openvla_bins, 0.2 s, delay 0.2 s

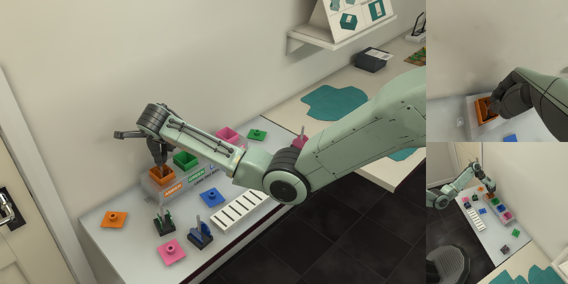R -163 53 1083, -3 78 62, 3 -62 78, 0, tips 20 45 149, 30 62 150, 8 62 150, -13 50 74. Base. Camera 843, -4 -79 -62

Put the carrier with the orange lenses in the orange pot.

127 132 130 130 130 126 0 128 128 128 128 128 128 128 128 128 128 128 128 128 128 128
